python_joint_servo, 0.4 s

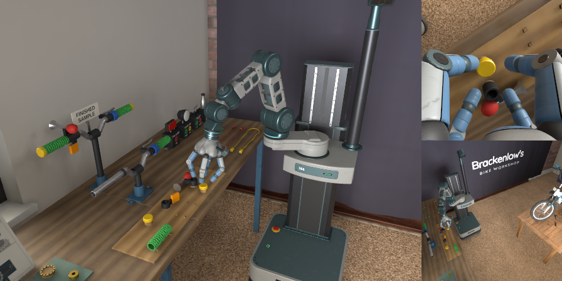R joints 66 -39 12 116 0 38 46, 482 -339 878, 22 -12 -97, 26 -95 18, 56, tips 0 -37 158, 37 0 157, 0 37 157, -37 0 158. Torso joints 515. Base. Camera 1513 204 1570, -81 -40 -42, -44 90 -2
arm.servo_j([1.160, -0.679, 0.202, 2.022, 0.004, 0.666, 0.799])
arm.gripper.move(0.056)
arm.move_thumb(0.000, -0.037, 0.158)
arm.move_index(0.037, 0.000, 0.157)
arm.move_middle(0.000, 0.037, 0.157)
arm.move_ring(-0.037, 0.000, 0.158)
torso.move(0.515)
base.move(0.000, 0.000, 0.000)

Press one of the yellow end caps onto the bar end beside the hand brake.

arm.servo_j([1.155, -0.667, 0.286, 2.050, 0.001, 0.565, 0.795])
arm.gripper.move(0.045)
arm.move_thumb(0.000, -0.032, 0.157)
arm.move_index(0.032, 0.000, 0.156)
arm.move_middle(0.000, 0.033, 0.156)
arm.move_ring(-0.031, 0.000, 0.157)
